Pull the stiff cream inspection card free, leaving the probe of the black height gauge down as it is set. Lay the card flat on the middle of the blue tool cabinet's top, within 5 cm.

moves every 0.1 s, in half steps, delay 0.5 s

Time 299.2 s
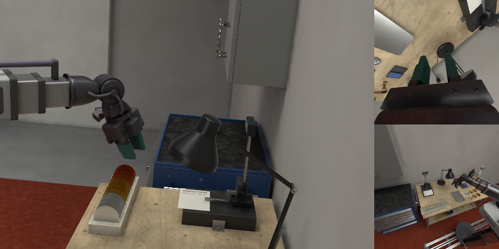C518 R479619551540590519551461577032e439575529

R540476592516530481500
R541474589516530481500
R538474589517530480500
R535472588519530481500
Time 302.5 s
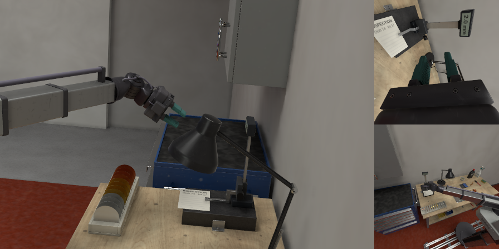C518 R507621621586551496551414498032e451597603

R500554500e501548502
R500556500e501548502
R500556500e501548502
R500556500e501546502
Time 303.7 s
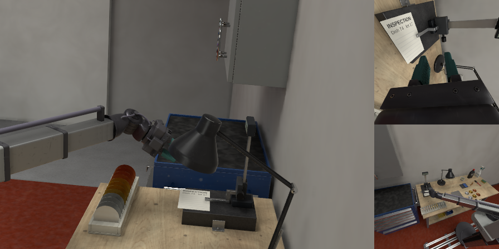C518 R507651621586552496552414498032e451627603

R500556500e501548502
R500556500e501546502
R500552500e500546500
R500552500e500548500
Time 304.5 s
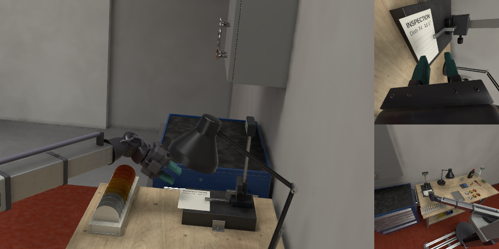C518 R507671621585552496552415498032e451647603

R500538500e498544501
R500528500e498532501
R500518500e498518501
hold
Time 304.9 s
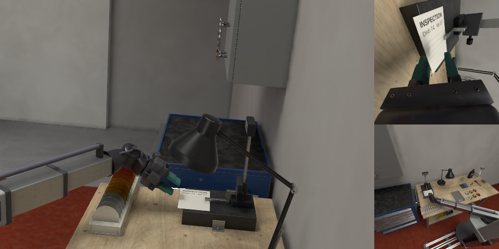C518 R507681621586552496551414498032e451657603

hold
R500500500
hold
hold
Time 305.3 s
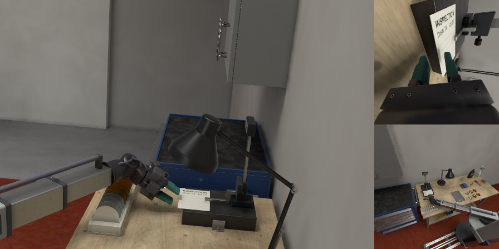C518 R507688621587550496550413498032e450664603

R508500501
R518500501
R530502500
R533500501
R526500501
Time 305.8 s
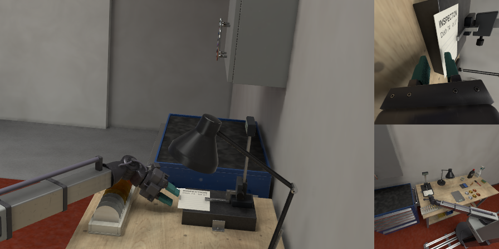C518 R507688621586550496550414498032e450664603

R516500501
hold
hold
hold
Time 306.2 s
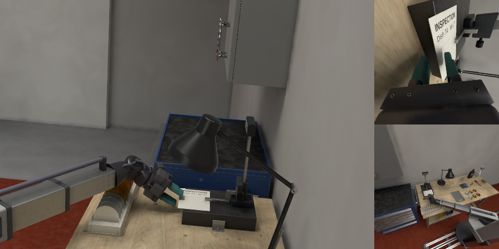C518 R513688621586550496550414498032e455664603

R500500500500500500468
hold
hold
hold
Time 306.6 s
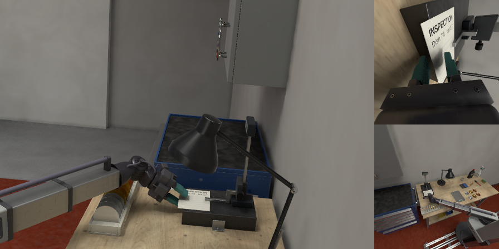C518 R515688621586550496550414498032e457664604

hold
hold
hold
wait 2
R494506502
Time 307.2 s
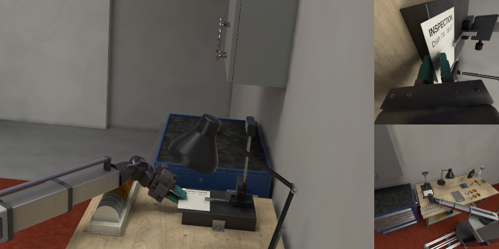C518 R515688621586550496550414498010e457664604

R486506501
R474506502
R465506503500500503500
R469496508499498496500
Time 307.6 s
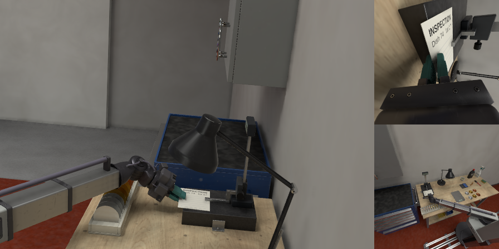C518 R515688621587549496549413498007e457664604

R478484511499494488500
R488474514499492481500
R495468516499490478500
R496472515499492481500
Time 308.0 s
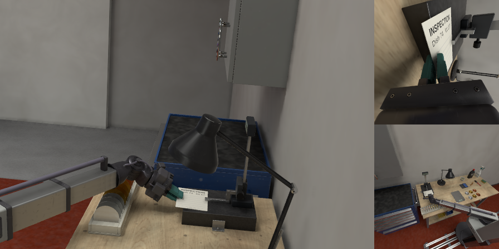C518 R511687621588548496548412497006e453664604

R497482510499494488500
R499492506499496496500
hold
hold
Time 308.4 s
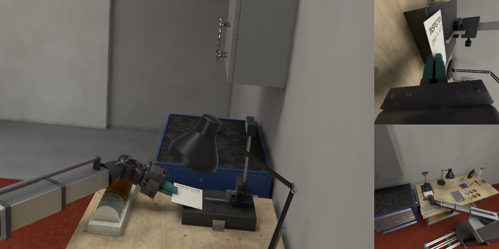C518 R508682623593536499536407499001e447664604

hold
R500494500
R500482500e499482498
R500464500e499466498
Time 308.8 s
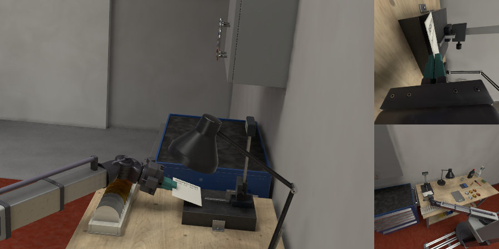C518 R507679625595531502531405501000e446664604

R499450498e499456498
R500440500e499450498
R500440500e497452500
R500444500e499452498
R500454500e502454499
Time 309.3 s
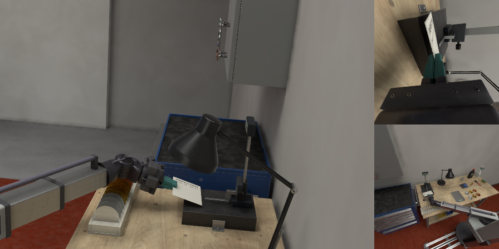C518 R507677625595531502531405501000e446661604

R500472500e502466499
hold
R500500500
hold
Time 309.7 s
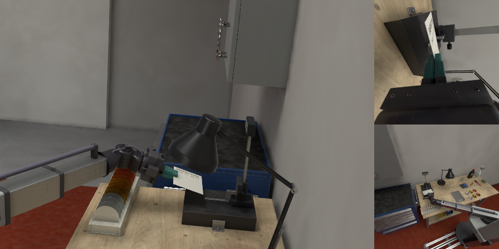C518 R507666625596530502530404501000e446650604

hold
hold
B500502500
B500508500
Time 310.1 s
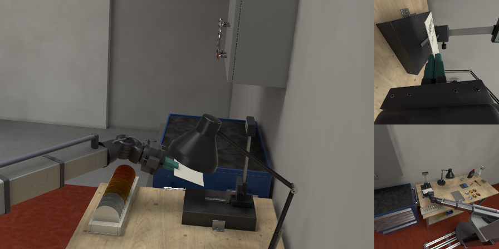C518 R507661625595531502531405501000e446646604

B500517500
B500526500
B501534501
B501541501
B501549501
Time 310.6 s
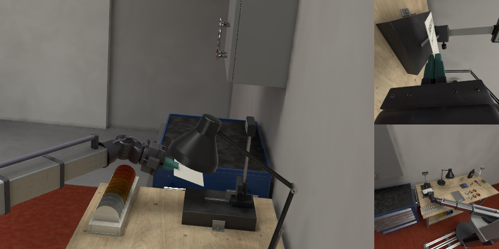C518 R507661625595531502531405501000e446646605

B501555500
B501561501
B501565501
B501569501
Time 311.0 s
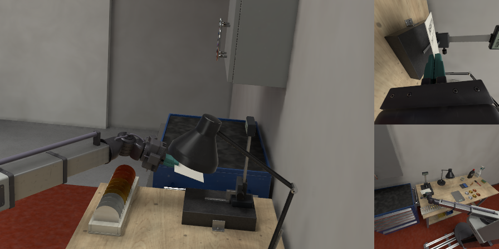C518 R508661639595531502531405501000e447646618

B501572501
B501573501
B501574501
B502575501
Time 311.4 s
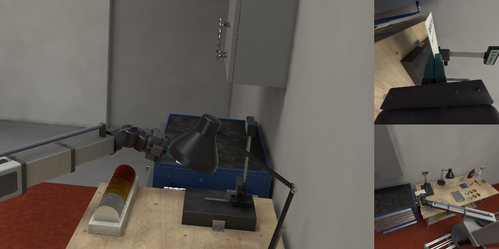C518 R508661660595531502531405501000e448646642

B502573501
B501571501
B501567501
B502564501
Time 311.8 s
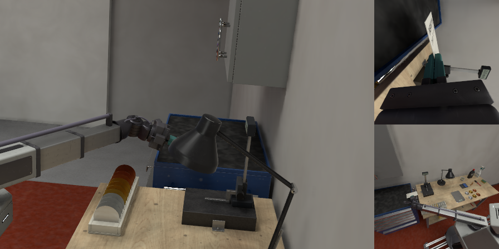C518 R509661690595531502531405501000e449646673

B502558501
B501553500
B501546500
B501539500
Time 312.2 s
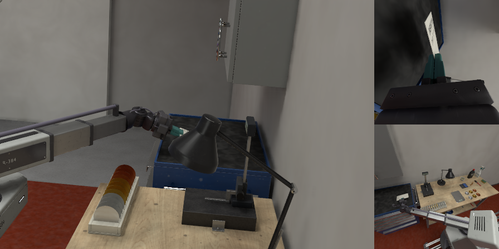C518 R510661721595531503531405501000e450646703

B501531501
B500523501
B500514500
B500506500
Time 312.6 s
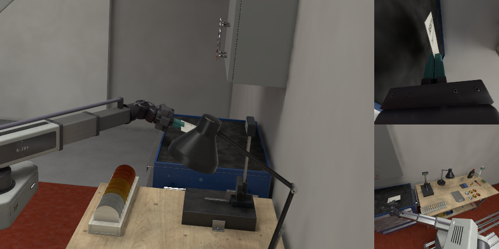C518 R511661747595531503531405501000e451646725

hold
hold
hold
hold
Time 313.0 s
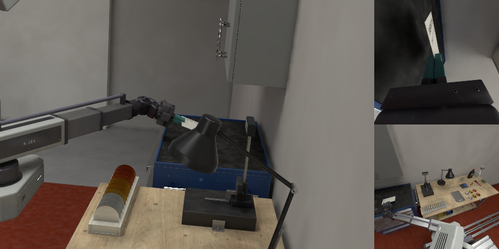C518 R511661757595531503531405501000e451646736

hold
R508502501
R521506505500502503500
R540510510500504507500
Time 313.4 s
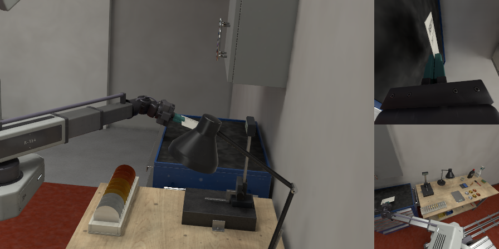C518 R511661758595531503531405501000e451646736

R556514516500506510500
R571520520499508513500
R581522522501508514500
R575524522501506514500
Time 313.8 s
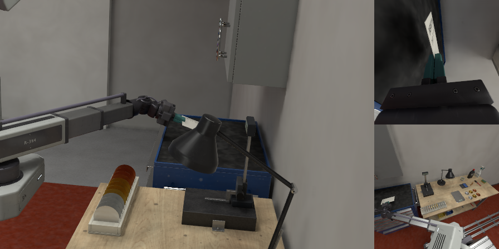C518 R513662758595532503532405501000e452646737

R560524518501504514500
R542524514499504516500
R528522514501502514500
R518520511502500513500
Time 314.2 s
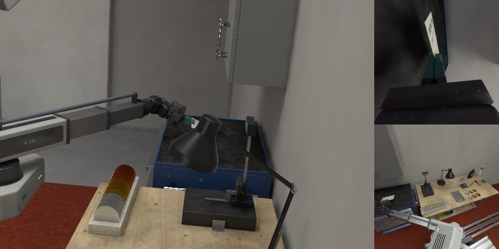C518 R527665762592539498539408499000e467646743

R513516508501500512500
R508510504
R505506504501500504500
R501504502
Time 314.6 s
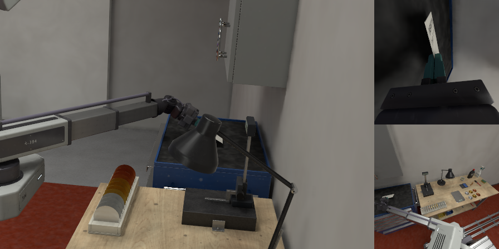C518 R537670765587549495549413498000e478646749

hold
hold
R500500500498500501540
R500500500498500501540
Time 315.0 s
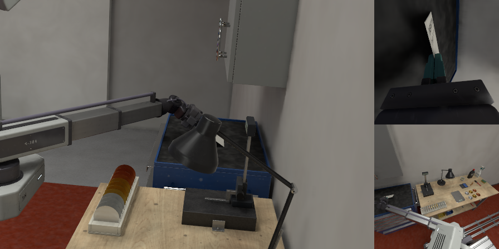C518 R539672767584553496553416497000e481646750

R500500500500500500540
R500500500500500500540
R500500500500500500540
R500500500500500500540
R500500500500500500540
R500500500500500500540
R500500500500500500540
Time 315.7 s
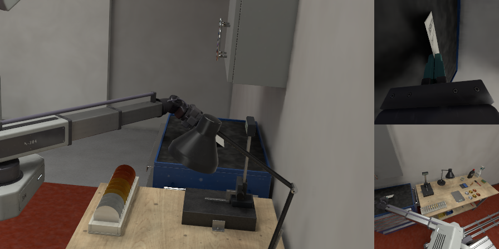C518 R539672767584554496554416497004e481646750

R500500500500500500540
R500500500500500500540
hold
hold
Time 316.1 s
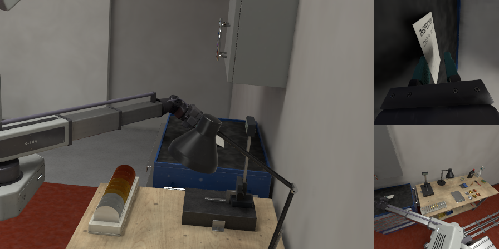C518 R539672767584554496554416497040e481646750

hold
hold
hold
R497500500
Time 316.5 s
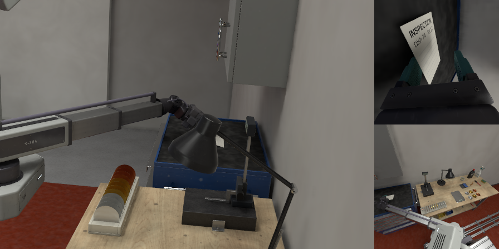C518 R539672767584554496554416497076e481646750

R490500500
R477498499
R463494497499498496500
R447486489500496490500
R435474479500494483500
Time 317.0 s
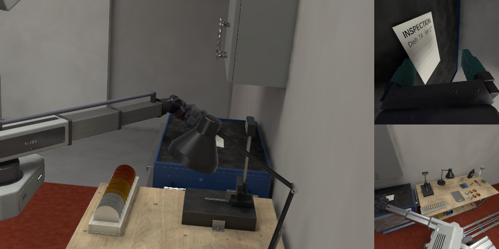C518 R539672767584554496554416497093e481646750

R426462470499492476500
R424456467500490473500
R430460472501492474500
R447470479500494480500
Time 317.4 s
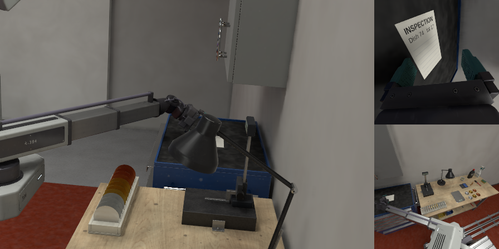C518 R533672766585552497552415498093e474646748

R472482489
R488492494499498496500
hold
hold
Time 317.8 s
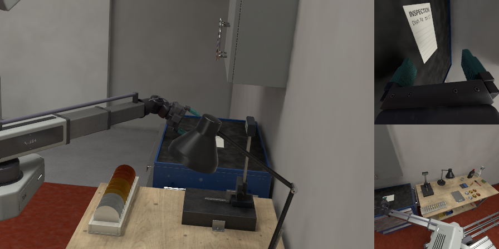C518 R518664760593538502538407501093e456646739

R501500502
hold
hold
hold
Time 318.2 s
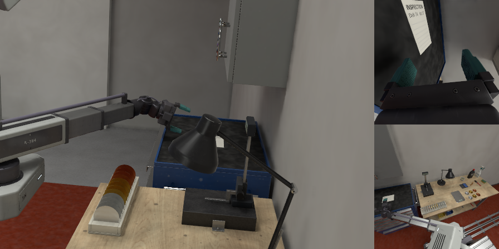C518 R513661758595531504531405501093e452646736

hold
hold
hold
hold
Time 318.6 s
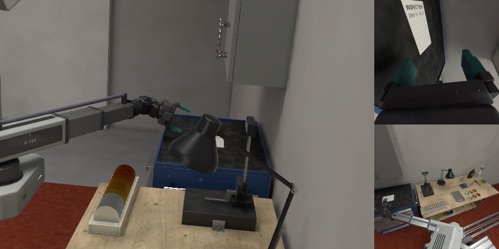C518 R513661758595531504531405501093e452646736

hold
hold
hold
hold
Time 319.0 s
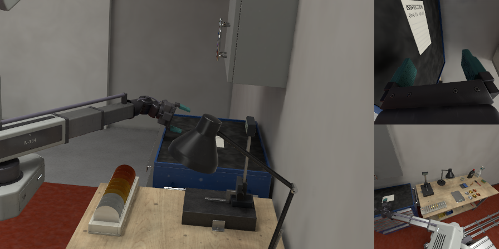C518 R513661758595531504531405501093e452646736

done
